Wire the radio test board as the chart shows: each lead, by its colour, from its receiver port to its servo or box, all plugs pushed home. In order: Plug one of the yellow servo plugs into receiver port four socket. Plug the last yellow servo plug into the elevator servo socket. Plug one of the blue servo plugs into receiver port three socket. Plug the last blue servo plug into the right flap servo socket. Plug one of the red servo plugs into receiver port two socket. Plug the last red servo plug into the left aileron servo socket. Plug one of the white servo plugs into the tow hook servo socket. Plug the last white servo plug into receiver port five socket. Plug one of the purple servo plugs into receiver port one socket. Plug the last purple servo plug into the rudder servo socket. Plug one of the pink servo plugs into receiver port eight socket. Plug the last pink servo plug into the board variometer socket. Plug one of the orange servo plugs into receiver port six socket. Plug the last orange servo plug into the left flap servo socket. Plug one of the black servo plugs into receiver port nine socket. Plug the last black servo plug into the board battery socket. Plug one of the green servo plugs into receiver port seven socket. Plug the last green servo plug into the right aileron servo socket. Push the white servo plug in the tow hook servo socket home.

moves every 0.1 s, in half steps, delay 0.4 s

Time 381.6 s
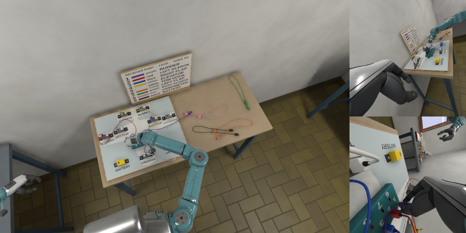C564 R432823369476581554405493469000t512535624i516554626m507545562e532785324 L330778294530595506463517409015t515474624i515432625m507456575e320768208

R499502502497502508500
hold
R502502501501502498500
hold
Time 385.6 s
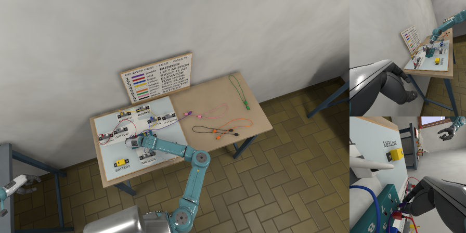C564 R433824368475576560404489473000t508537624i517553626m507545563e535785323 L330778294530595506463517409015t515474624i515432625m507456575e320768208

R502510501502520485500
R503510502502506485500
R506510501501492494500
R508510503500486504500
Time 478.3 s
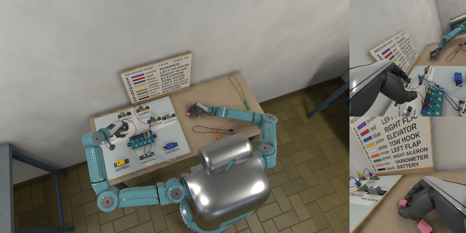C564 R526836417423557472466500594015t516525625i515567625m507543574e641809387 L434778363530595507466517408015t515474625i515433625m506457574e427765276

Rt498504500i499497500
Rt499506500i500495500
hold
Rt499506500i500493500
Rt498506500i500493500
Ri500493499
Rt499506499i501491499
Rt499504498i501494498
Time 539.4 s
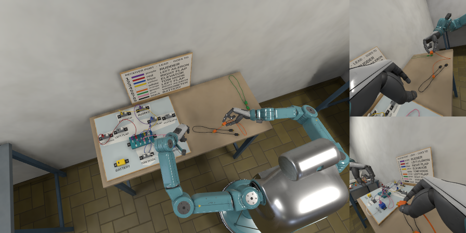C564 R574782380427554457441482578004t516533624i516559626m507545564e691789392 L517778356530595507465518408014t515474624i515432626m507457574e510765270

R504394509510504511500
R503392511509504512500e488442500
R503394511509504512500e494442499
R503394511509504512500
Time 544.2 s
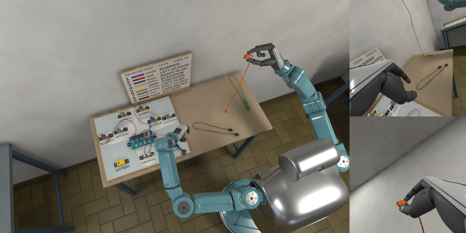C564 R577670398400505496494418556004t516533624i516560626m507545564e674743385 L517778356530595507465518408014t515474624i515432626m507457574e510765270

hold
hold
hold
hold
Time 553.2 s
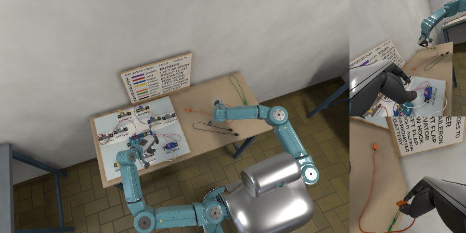C564 R574800411553582519466501594004t516533624i516560626m507545565e629754372 L476778342530595507465518408014t515474624i515432626m507457574e468765255

B500539500
B500546500
B500551499
B500556499
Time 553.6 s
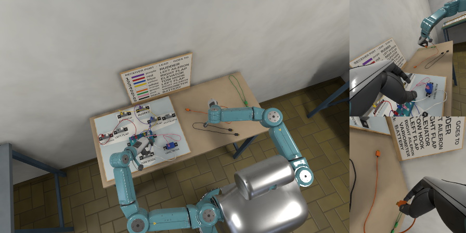C564 R563800407553583519466501594004t516533624i516560626m507545565e619754369 L465778338530595507465518408014t515474624i515432626m507457574e458765251

B500560500
B501563500
B501566500
B500568499
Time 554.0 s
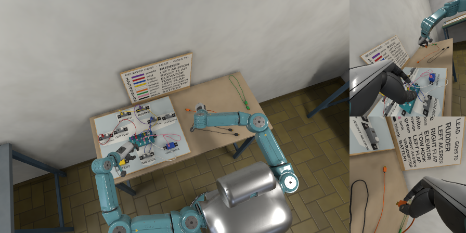C564 R542800400553583519466501594004t516533624i516560626m507545565e598754361 L444778331530595507465518408014t515474624i515432626m507457574e437765244

B500569499
B500570500
B500569500
B500568499
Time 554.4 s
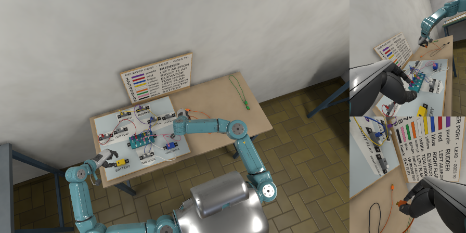C564 R515800390553583519466501594004t516533624i516560626m507545565e570754351 L416778321530595507465518408014t515474624i515432626m507457574e409765235

B500566499
B500563500
B500559500
B501554500
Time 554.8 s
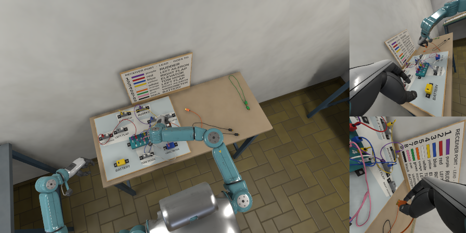C564 R486800380553582519466501594004t516533624i516560626m507545565e541754341 L387778311530595507465518408014t515474624i515432626m507457574e380765224

B501549500
B500544500
B500538499
B500532499
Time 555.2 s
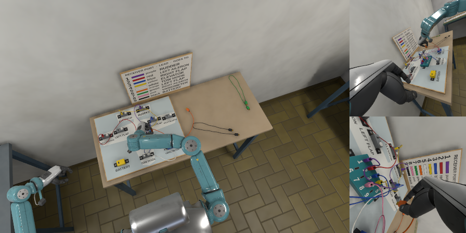C564 R460799371553582519466501594004t516533624i516560626m507545565e516754332 L362778302531595507464518408014t515474624i515432626m507457574e354765216

R502500501 B500525500
B500517500
B500509500
hold
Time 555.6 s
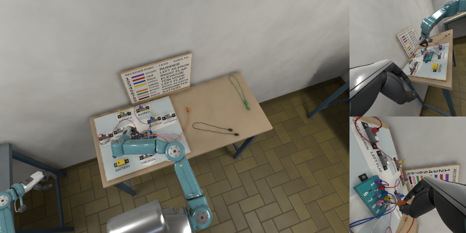C564 R444799365554582519466501594004t516533624i516560626m507545565e500754326 L346778297531595507464518408014t515474624i515432626m507457574e338765210

hold
hold
hold
hold
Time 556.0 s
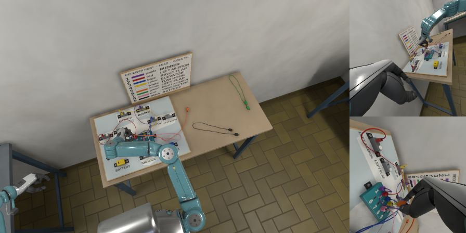C564 R439799364554582519466501594004t516533624i516560626m507545565e495754325 L341778295531595507464518408014t515474624i515432626m507457574e333765209

hold
R494540499
R488578497
R487584499
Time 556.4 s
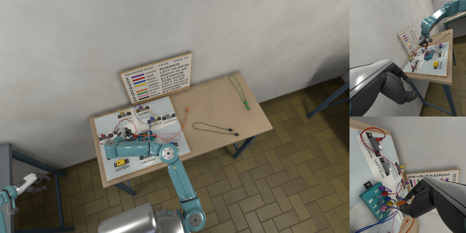C564 R440799364553582519466501594004t516533624i516560626m507545565e495754325 L341778295530595506464518408014t515474624i515432626m507457574e333765209

R491566499
R497548498
R498536499
R499520502
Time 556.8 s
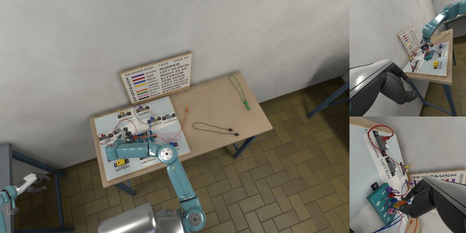C564 R438812363554582518466501594004t516533624i516560626m507545565e493761325 L341778295530595506464518408014t515474624i515432626m507457574e333765209

R499506502
hold
hold
hold
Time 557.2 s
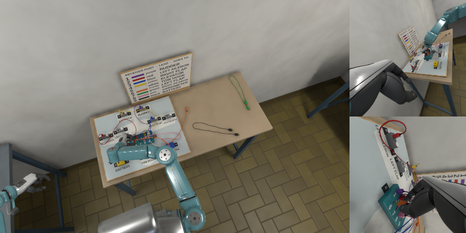C564 R437820363553582518466501594004t516533624i516560626m507545565e491766325 L341778295530595506464518408014t515474624i515432626m507457574e333765209

hold
hold
R504498498
hold
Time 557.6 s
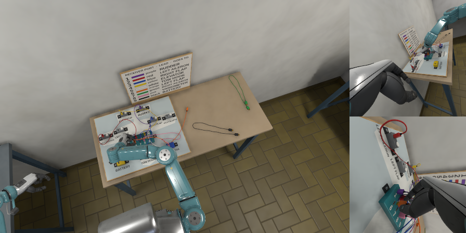C564 R437820363553582519466501594004t516533624i516560626m507545565e491766325 L341778295530595506464518408014t515474624i515432626m507457574e333765209

hold
hold
R500508500502494501500e508496503
R500514500502490504500e513498506
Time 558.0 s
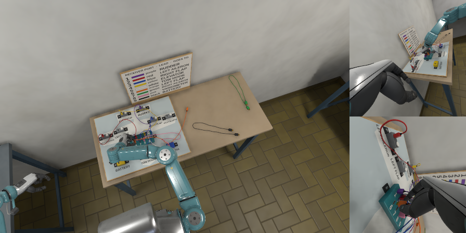C564 R437820363553582519466501594004t516533624i516560626m507545565e492766326 L341778295530595506464518408014t515474624i515432626m507457574e333765209

R500514500
R500510500
R499506502492502497500
R499504502490504496500
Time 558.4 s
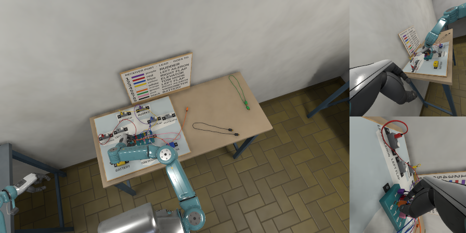C564 R437821363552583521463499593004t516533624i516560626m507545565e493765326 L341778295530595507464518408014t515474624i515432626m507457574e333765209

R500504500503506502500
R501504498517506506500
R501502498516504505500t501507498i501492498
R500504500506504501500t502509498i502491497
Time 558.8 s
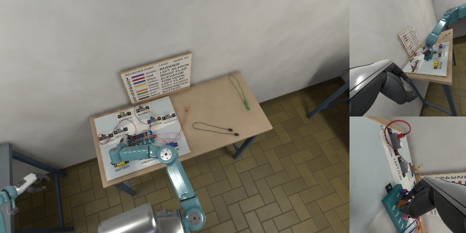C564 R437823363553583518464503593004t516533624i516560626m507545565e493766326 L341778295530595506464518408014t515474624i515432626m507457574e333765209

R500504500494502499500t502510498i502490497m500500499
R500504500488498497500t502511497i502489496m500500498
R502504501490498496500t503513496i502487496
Rt503514496i502486495
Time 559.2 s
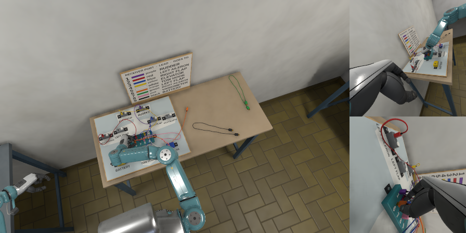C564 R437823363551583523467494594004t515533624i516560626m507545565e492767326 L341778295530595507464518408014t515474624i515432626m507457574e333765209

hold
Rt502513496
hold
hold
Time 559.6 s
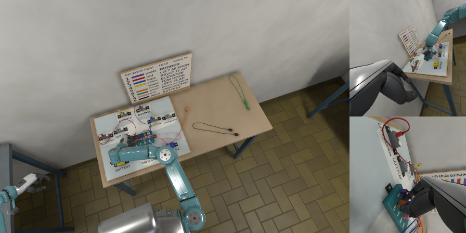C564 R437823363552583519466500594003t516534624i516560626m507545563e492767326 L341778295530595506464518408014t515474624i515432626m507457574e333765209

R503506499508506505500t503517494i503482493
R504506498514514511500t503518494i503481493
R503508499503518507500
R500510500488516500500
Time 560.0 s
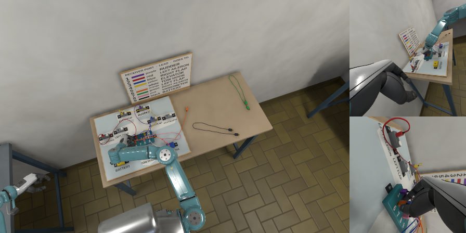C564 R437823363552583519466500594003t516534624i516560626m507545563e492767326 L341778295530595506464518408014t515474624i515432626m507457574e333765209

R498512499488504497500
R501512498495490497500
R505512496506484501500e520494510
R506512494516484505500
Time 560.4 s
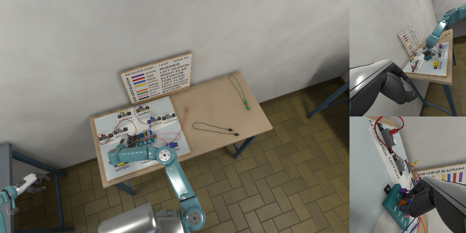C564 R437823363551585515477496597003t515535624i516560626m507545563e490768325 L341778295530595507464518408014t515474624i515432626m507457574e333765209

R505514496514492504500
R504514500506504501500
R502512504492516497500
R501510503482520496500
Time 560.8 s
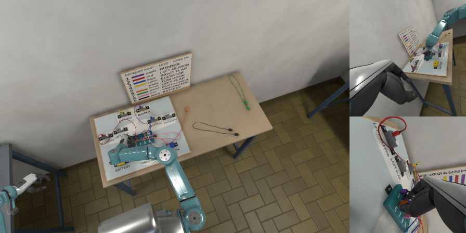C564 R437823363548584524468492595002t515535624i515560626m507545563e493767326 L341778295530595507464518408014t515474624i515432626m507457574e333766209

R502510501489510498500
R503510499500498500500
R504508498500488500500
R503504499497482498500
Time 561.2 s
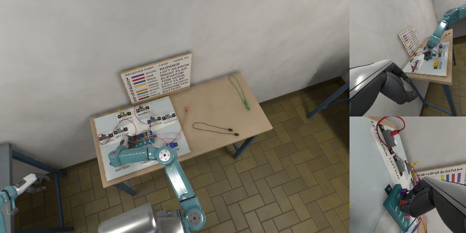C564 R437824363551584517476494597003t515535624i515560626m507545563e490768325 L341778295530595507464518408014t515474624i515432626m507457574e333766209

R502502501496484500500
R502502501496488500500
hold
hold
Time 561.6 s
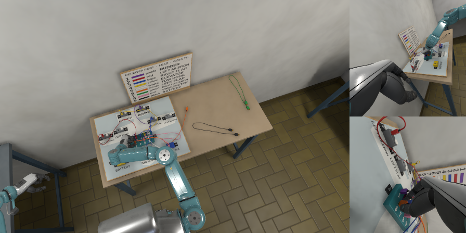C564 R437824363550584520470495595003t516535624i516560626m507545563e492768326 L341778295530595507464518408014t515474624i515432626m507457574e333766209

hold
R502500501495500511500t502509497i502490497
R503498502489500521500t501500500i500499500
R505500503488500528500t500499500i500501500e547498515
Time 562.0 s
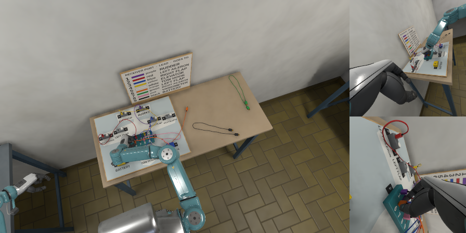C564 R437824363549585522465497593003t516535624i516560626m507545563e494767327 L341778295530595507464518408014t515474624i515432626m507457574e333766209

R505500503488502528500t500499500i500502500
R505498503488502528500t500498500i500502500
R505498503488500528500t500498500i500502500
R508492503488500528500t499494500i499505500m500499504
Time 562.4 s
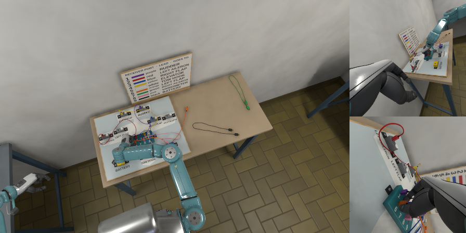C564 R437824363537591517465497594005t517533625i515561626m507545563e501767329 L341778295530595507464518408014t515474624i515432626m507457574e333765209

R508484503488502528500t499496500i499504499
R507480504488502528500i500503499m499499508
R507484504489500526500
R505490503492500516500
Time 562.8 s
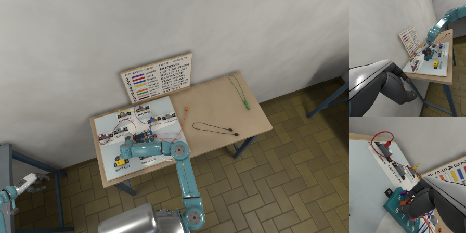C564 R438823363518598508466499594009t516530625i515564626m507544564e511769331 L341778295531595506464518408014t515474624i515432626m507457574e333765209

Rm500500502
Rm500500502
Rm500500502
Rm500500502
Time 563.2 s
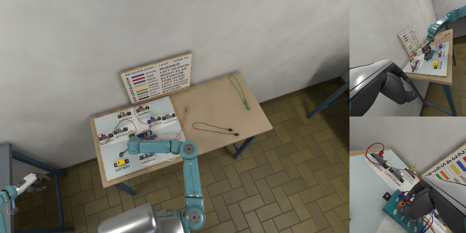C564 R439820364500600500467500594013t516528624i515567625m506543571e520770332 L341778295530595507464518408014t515474624i515432626m507457574e333765209

hold
hold
hold
R500502500m500501501
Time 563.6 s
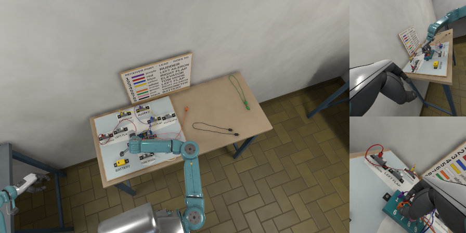C564 R438820364500600500467500594013t516527625i515567625m506543573e520770332 L341778295530595506464518408014t515474624i515432626m507457574e333765209

hold
hold
hold
hold
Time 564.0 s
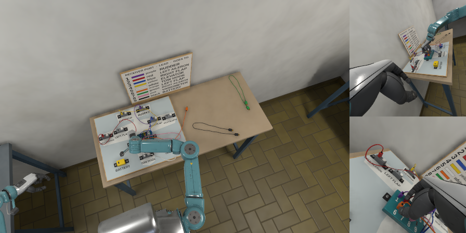C564 R438820364500600500467500594013t516527625i515567625m506543574e520770332 L341778295530595506464518408014t515474624i515432626m507457574e333765209

hold
hold
hold
hold
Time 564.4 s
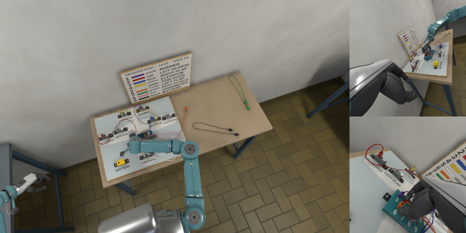C564 R438820364500600500467500594013t516527625i515567625m506544574e520770332 L341778295530595506464518408014t515474624i515432626m507457574e333765209

hold
hold
hold
hold
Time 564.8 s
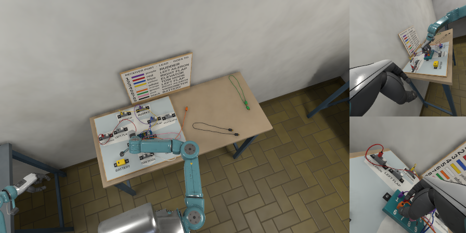C564 R438820364500600500467500594013t516527625i515567625m506544574e520770332 L341778295530595506464518408014t515474624i515432626m507457574e333765209

hold
R498502499t500505500i500496500
Ri500491500
R498502499t499505500i500493500
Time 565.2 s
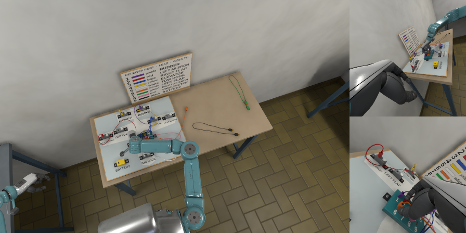C564 R438820364500600500467500594013t516527625i515567625m506544574e520770332 L341778295530595506464518408014t515474624i515432626m507457574e333765209

Rt499505500i500495500
Rt500501500i500499500
Rt501510497i502490497m500500499
R500502500t500502500i500498500m500499500
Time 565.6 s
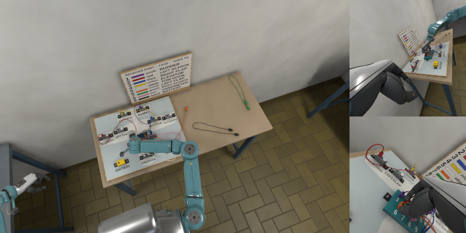C564 R438820363500600500467500594005t516532625i516560625m506544574e520771332 L341778295530595506464518408014t515474624i515432626m507457574e333765209

R500506500t501508498i501493498m500500499
R500506500t501514495i502487495m500500497
R502508501t501511496i502490496m500500497
R503510499498500499500t501508497i502492497m500500497
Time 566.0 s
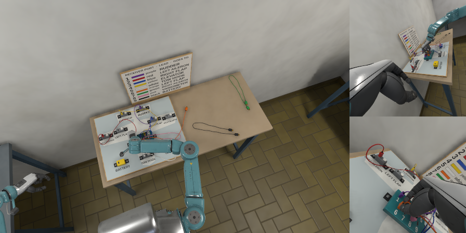C564 R438820363500600500467500594000t516538623i517554624m506544574e520771332 L341778295530595506464518408014t515474624i515432626m507457574e333765209

R504514498496500500500m500500497
R504518498500500500500i501491497m500500497e504500500
R503522495504500500500t500508498m500500497
R502524497498500499500m500500497
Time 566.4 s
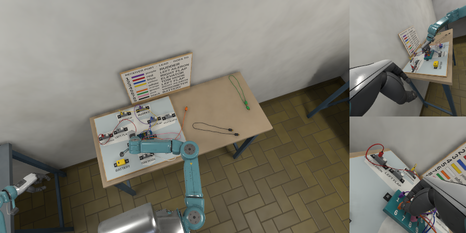C564 R438821364500600500467500594000t516540623i517555625m506544571e520771332 L341778295530595507464518408014t515474624i515432626m507457574e333765209

R503526499490500496500
R503528499493500496500t500506498i501492497m500500497
R504524498499500497500t500504499i501494498m500500497
R504518498501500498500t500502499i501496499
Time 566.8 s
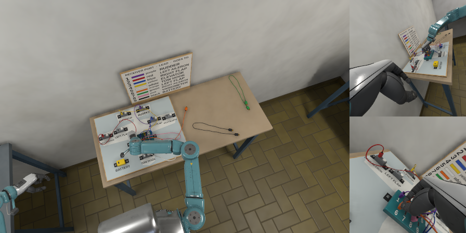C564 R438821363499600502467498594000t516540623i516555625m506544568e520771332 L341778295530595507464518408014t515474624i515432626m507457574e333765209

R503514499t500501500i500497499m500500499
R503508499t500499500i500498500m500500502
R503504499i500499500m500500503
Rm500500504
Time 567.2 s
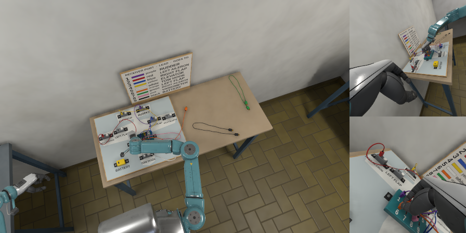C564 R438822364499600501467499594000t516540623i516555625m506544564e520771332 L341778295530595507464518408014t515474624i515432626m507457574e333765209

Rm500500503
Ri500501500m500500503
Rt500500501
Rm500500502
